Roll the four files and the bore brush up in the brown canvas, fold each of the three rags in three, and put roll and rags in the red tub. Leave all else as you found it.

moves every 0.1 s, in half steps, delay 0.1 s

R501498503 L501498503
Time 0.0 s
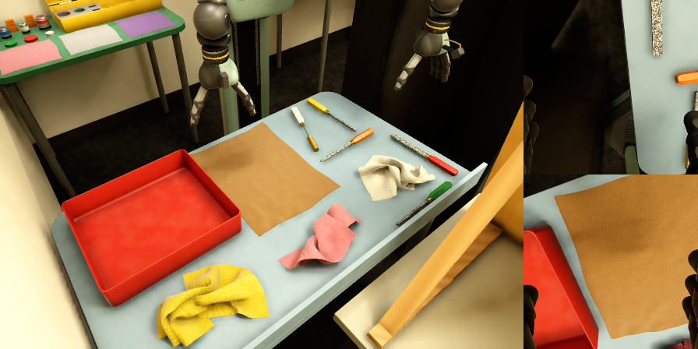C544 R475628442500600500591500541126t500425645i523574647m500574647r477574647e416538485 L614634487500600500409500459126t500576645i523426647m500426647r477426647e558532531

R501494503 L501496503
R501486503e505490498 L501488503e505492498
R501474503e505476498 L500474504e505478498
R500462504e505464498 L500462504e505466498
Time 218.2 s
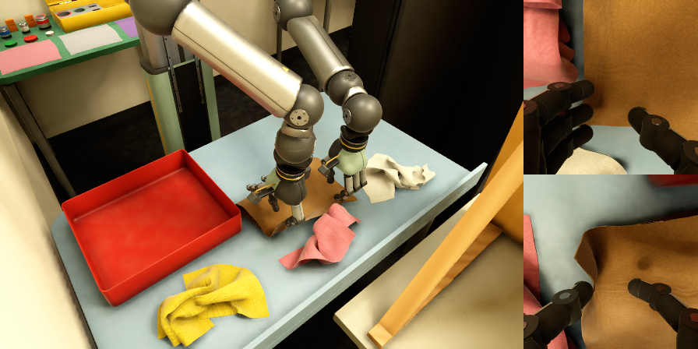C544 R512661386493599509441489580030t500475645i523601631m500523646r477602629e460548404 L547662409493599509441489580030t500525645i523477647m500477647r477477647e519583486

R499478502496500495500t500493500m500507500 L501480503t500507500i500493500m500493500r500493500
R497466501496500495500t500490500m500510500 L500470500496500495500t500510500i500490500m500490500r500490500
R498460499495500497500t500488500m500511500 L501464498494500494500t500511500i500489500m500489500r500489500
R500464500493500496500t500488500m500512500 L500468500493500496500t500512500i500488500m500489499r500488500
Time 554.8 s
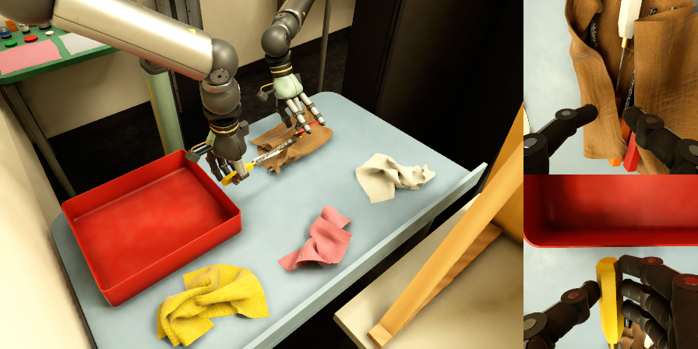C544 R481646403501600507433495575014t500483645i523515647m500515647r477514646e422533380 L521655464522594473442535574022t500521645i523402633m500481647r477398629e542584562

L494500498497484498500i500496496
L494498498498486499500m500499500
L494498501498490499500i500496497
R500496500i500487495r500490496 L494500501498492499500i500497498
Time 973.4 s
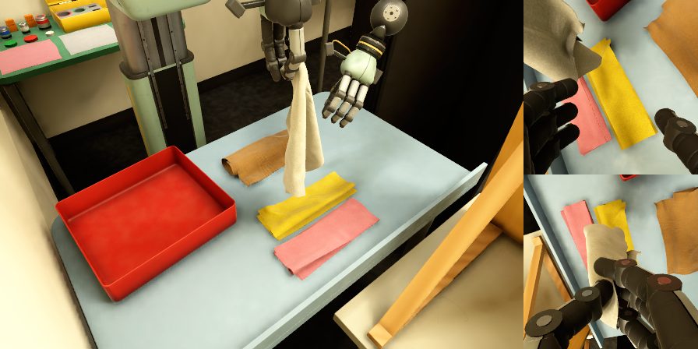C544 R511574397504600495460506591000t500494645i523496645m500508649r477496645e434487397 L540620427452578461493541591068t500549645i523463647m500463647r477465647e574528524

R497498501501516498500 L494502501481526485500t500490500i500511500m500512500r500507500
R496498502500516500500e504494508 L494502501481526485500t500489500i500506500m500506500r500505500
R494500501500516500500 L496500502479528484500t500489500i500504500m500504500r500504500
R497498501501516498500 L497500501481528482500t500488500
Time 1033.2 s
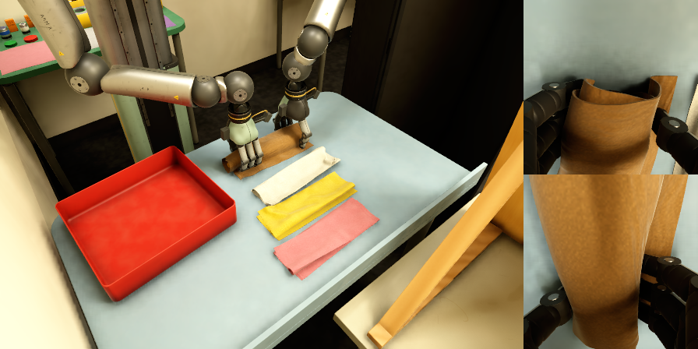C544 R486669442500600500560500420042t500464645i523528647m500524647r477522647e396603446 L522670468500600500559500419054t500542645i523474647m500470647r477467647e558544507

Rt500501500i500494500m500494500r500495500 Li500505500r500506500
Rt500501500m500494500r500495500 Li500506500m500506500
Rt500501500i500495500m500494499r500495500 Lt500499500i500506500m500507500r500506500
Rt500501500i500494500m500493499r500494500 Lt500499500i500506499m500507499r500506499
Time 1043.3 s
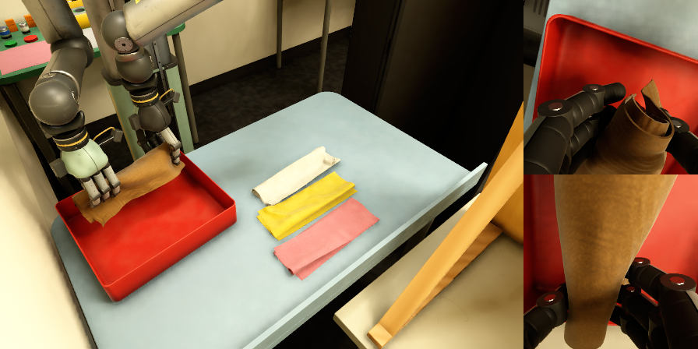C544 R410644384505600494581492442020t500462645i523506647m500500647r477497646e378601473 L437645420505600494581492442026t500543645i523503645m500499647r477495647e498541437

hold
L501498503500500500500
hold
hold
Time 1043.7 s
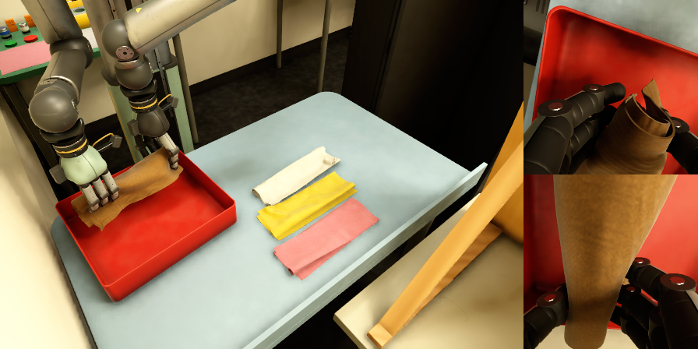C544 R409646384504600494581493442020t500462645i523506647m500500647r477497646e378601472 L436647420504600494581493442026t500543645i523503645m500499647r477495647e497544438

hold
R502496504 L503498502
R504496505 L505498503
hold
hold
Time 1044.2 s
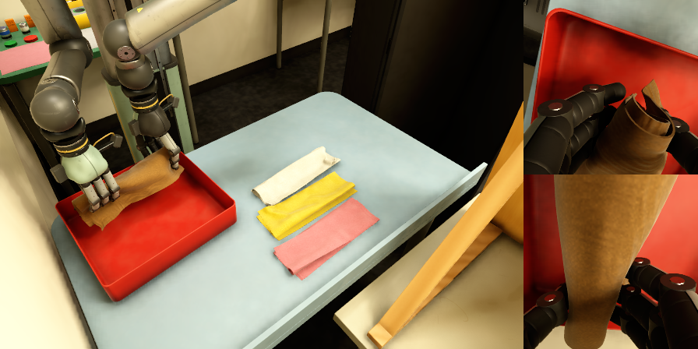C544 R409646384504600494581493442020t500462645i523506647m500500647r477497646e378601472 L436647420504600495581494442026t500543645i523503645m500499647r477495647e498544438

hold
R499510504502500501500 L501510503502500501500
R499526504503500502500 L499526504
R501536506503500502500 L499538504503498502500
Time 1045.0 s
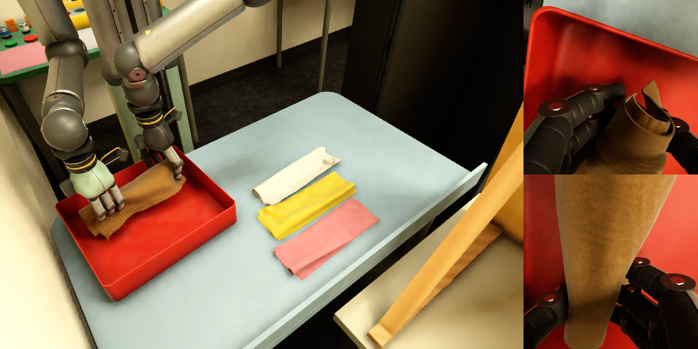C544 R409657385501600499581498442020t500462645i523506647m500500647r477497646e376601470 L436658421502600498581498442026t500543645i523503645m500499647r477495647e497550440

R503518502502500501500 L503520502502500501500
R503512499502500501500 L503514499502500501500
R505508496 L503508495
R508504491 L508506491
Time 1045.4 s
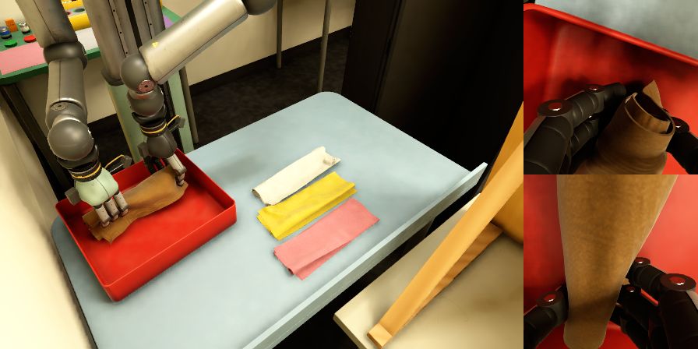C544 R410661385500600500581500442020t500462645i523506647m500500647r477497646e375602468 L437662420500600500581500442026t500543645i523503645m500499647r477495647e497555442

R511504491 L511506491
R513506492 L511508491
R511506491 L511508491
R510508492 L510506492
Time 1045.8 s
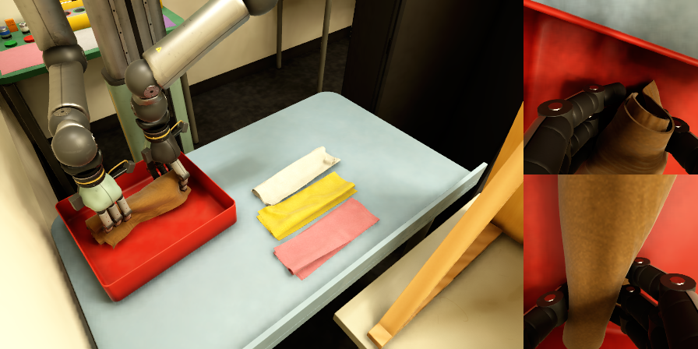C544 R412663382500600501581500442019t500462645i523506647m500499646r477497646e376602465 L439664418500600500581500442027t500543645i523503645m500499647r477495647e497555443

R510510492 L510508492
R507510493 L510508492
R507510493 L507508493t500497499r500504499e502514508
R508510496 L506508494e502518511
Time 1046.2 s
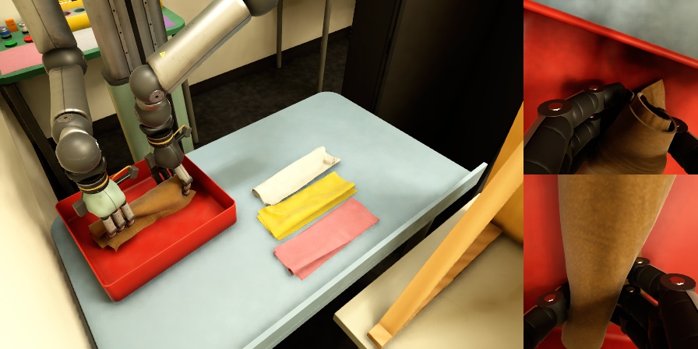C544 R414665380500600501582500442019t500462645i523506647m500499646r477497646e376603462 L441666415500600500582500442023t500541645i523503645m500501646r477496646e497556443

R506510499 L507508497t500497500e502516508
R503510499 Lt500497500
hold
hold
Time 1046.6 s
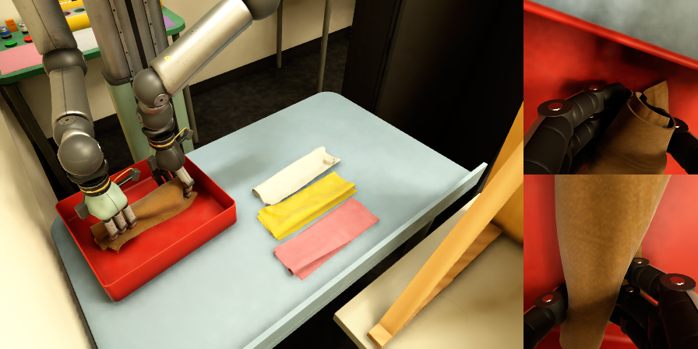C544 R415665378500600501581500442021t500460644i523505646m500498646r477497646e377603460 L441667415500600500581500442023t500541645i523503645m500501645r477497646e498559445

L502502501
hold
hold
hold
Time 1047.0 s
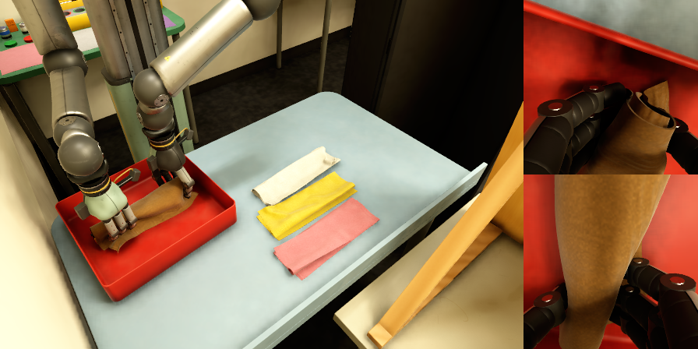C544 R415665378500600501581500442021t500459644i523505646m500498646r477497646e377603460 L442667415500600500581500442023t500541645i523503645m500501645r477497646e498559445

R499506504 L502500501
R499498504e493488500 L502490501e499492502
R499484504e493474500 L502476501e499476502
R499472504e496466499 L499468502r500503499e498466499
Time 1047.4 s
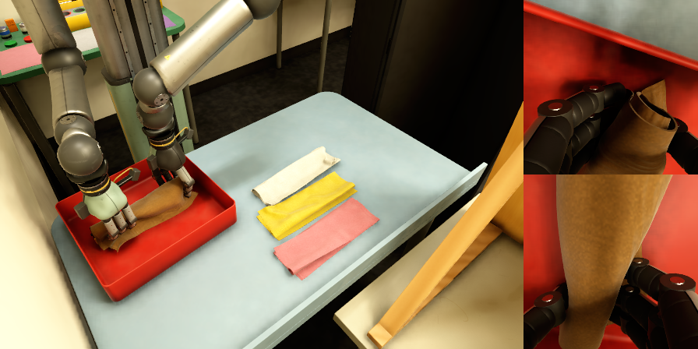C544 R415665378500600501581500442020t500461645i523505646m500498646r477497646e377603460 L442666414500600500582500442022t500540645i523503645m500501645r477497646e498558445

R499470504e500470500 L498470503t500497500r500503499e498470499
R499482504i500496499e500484500 L499482504r500504499
Rt500503500e501496498
Lt500498500
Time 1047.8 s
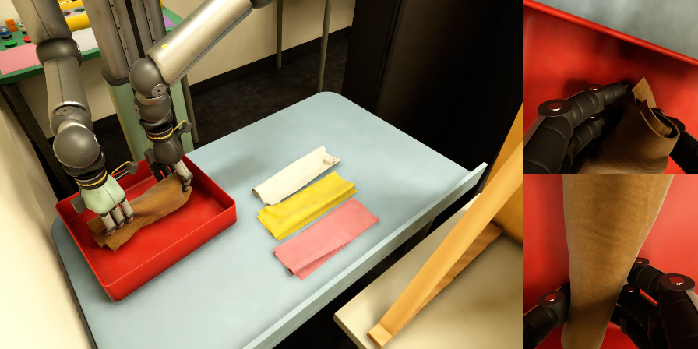C544 R415661379500600501582500442018t500463645i523505647m500499646r477497646e376597461 L442661415500600500582500442019t500538645i523503645m500502645r477498647e498553445

hold
hold
hold
Lr500504498
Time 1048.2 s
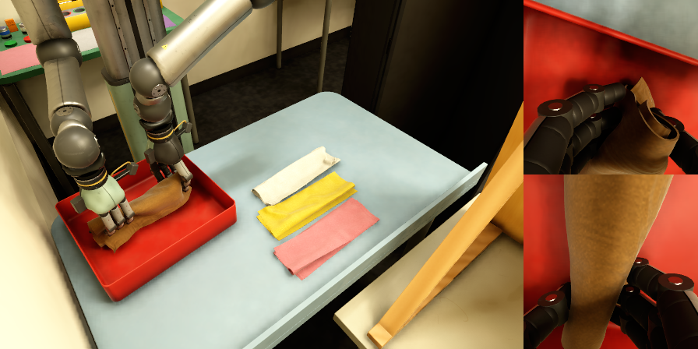C544 R415661378500600500582500442017t500463645i523505647m500499646r477497646e376597461 L442661415500600500582500442018t500538645i523503645m500502645r477498647e498553445

hold
hold
Lt500498500
hold
hold
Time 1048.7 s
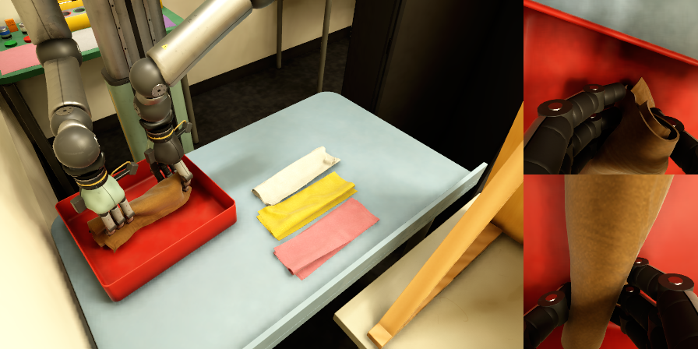C544 R415661379500600500582500442017t500463645i523505647m500499646r477497646e376597461 L442661415500600500582500442018t500538645i523503645m500502645r477499647e498553445

Lr500504499
hold
hold
R498496506502500504500 L497496505503500502500
R494492508507500507500 L494492508507500507500
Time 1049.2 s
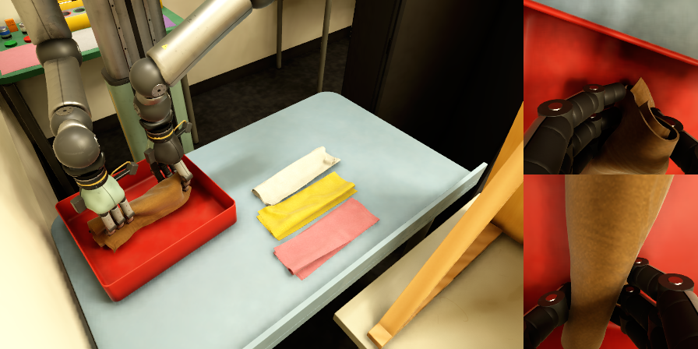C544 R415661379500600501581500442017t500463645i523505647m500499646r477497646e376597461 L442661415500600501582500442017t500537645i523503645m500502645r477499647e498553445

R489490512513500509500 L491488513512500511500
R489490517517500511500 L489486517516500513500
R488492518517498514500e511504476 L488486518517500514500
R488494518517498514500e511504476 L486488517518500512500
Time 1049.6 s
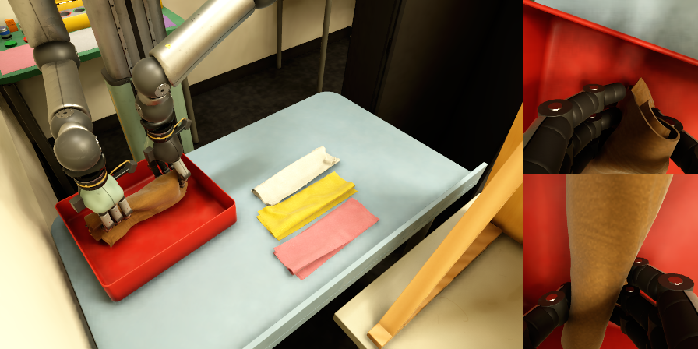C544 R413659381494599509581510442017t500463645i523505647m500499646r477497646e376597457 L440660417493599509581511443017t500537645i523503645m500502645r477500647e499553445

R488496518518500512500 L486492517517500511500
R485498519518500512500 L486494517516500513500
R485500519516500513500i500495498 L488496518514500512500
R488500518514500512500 L489496517512500511500
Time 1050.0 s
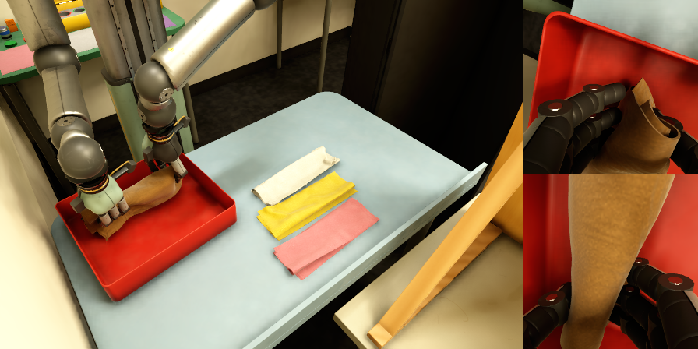C544 R410659385484596522580526445017t500463645i523505647m500499646r477497646e378598453 L436658421484596522579526445017t500537645i523503645m500502645r477500647e498553445

R490500515512500508500t500503500 L491496513511500509500
R493498510508500506500 L493496510508500506500
R496498507
R499498504
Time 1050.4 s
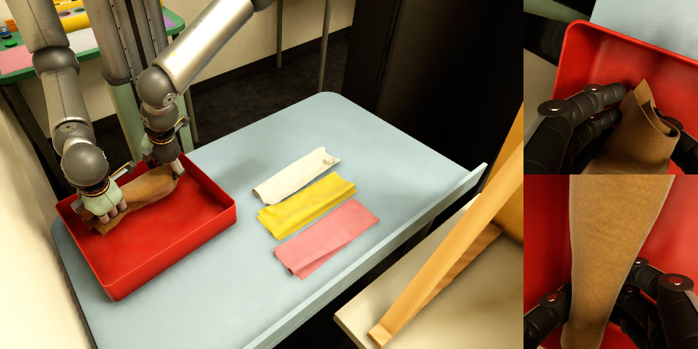C544 R407660388478593530577536447017t500464645i523505647m500499646r477497646e378598450 L434657423478593530577535447017t500537645i523503645m500502645r477500647e497555445

hold
hold
hold
R503504499 L503506499
R505510496 L505514496
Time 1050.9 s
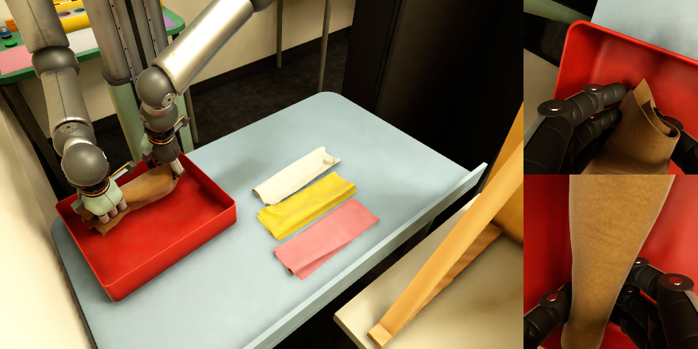C544 R407660388478593530577536448017t500464645i523505647m500499646r477497646e378598450 L434657423478593530577535447017t500537645i523503645m500502645r477500647e496555445

R507510493 L507514493
R511506491 L511510491502500501500
R512504489502500501500 L514508490
R512504489503500502500 L514506490501500503500
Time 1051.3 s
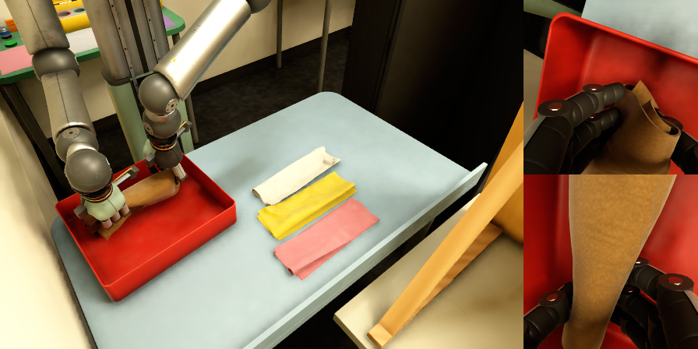C544 R409662386478593530577536448017t500464645i523505647m500499646r477497646e379598448 L436660421478592531577536448017t500536645i523503645m500502645r477500647e494555445

R512504489 L512504489501500503500
R512504489502498501500 L513504487502498501500t500499499
R511504491 L512504489502500501500
R509504489502500501500 L512504489502500501500
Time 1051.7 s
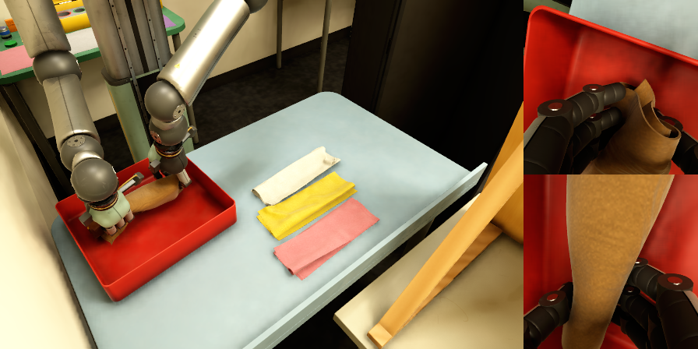C544 R411664383476592532577538449017t500464645i523505647m500499646r477497646e382598443 L438662418476592532577538448016t500536645i523503645m500502645r477500647e492555445

R512504489 L511502488t500499500
R512504489 L512502489
R511504491 L510502492
R509502494 L509502494
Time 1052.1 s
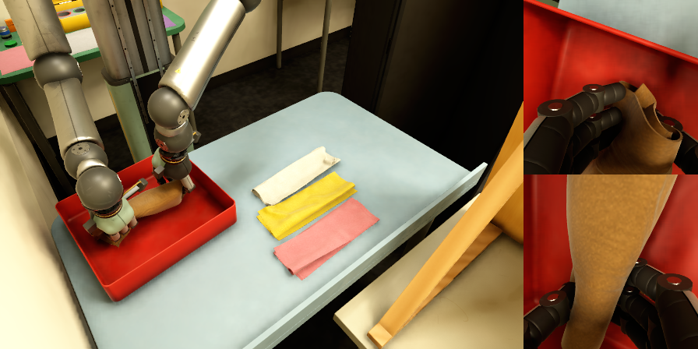C544 R414665380476591533577539449016t500464645i523504647m500498646r477497646e384598439 L441663415476591533577539449016t500535644i523503645m500502645r477501646e489555444

Rt500503499
R502500501
hold
hold
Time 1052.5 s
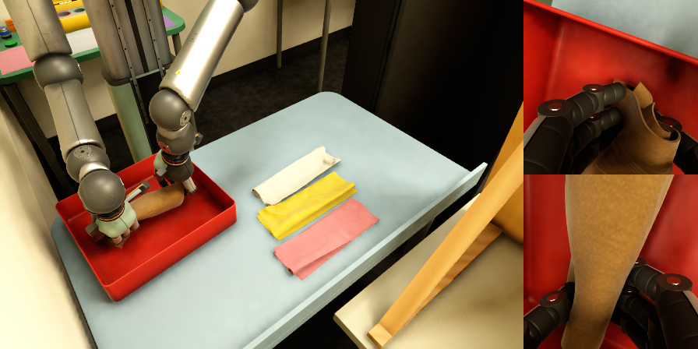C544 R415666379475591533576539449016t500465645i523504647m500498646r477497646e385597438 L442663414476591533577539449015t500535644i523503645m500502645r477501646e488555443

hold
hold
hold
hold
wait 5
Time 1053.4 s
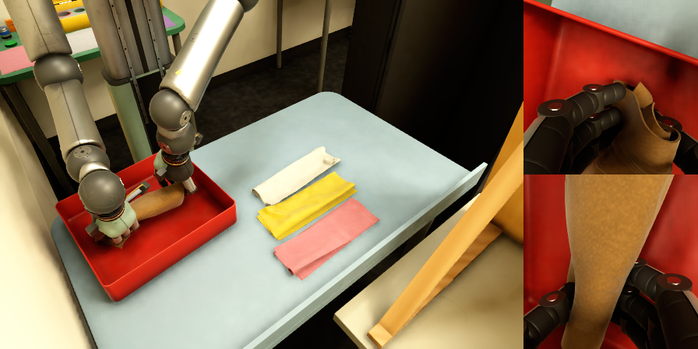C544 R415666379476591533577539449016t500465644i523504647m500498646r477497646e385597438 L442663414476591533577539449015t500535644i523503645m500502645r477501646e488555443

hold
L501498503
Rt500502500
hold
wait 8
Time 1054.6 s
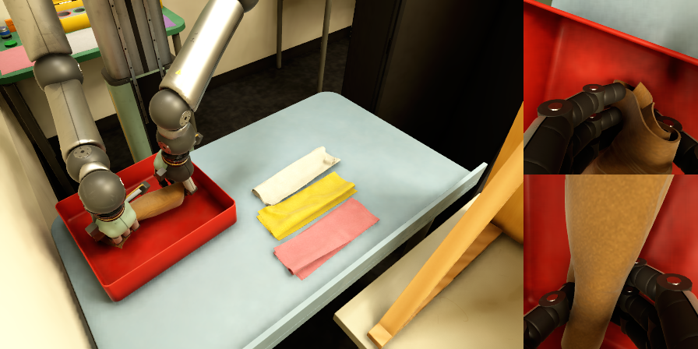C544 R415666379476591533577539449016t500464644i523503647m500498646r477497646e385597438 L442663414476591533577539449015t500535644i523503645m500502645r477501646e488555443

hold
hold
hold
hold
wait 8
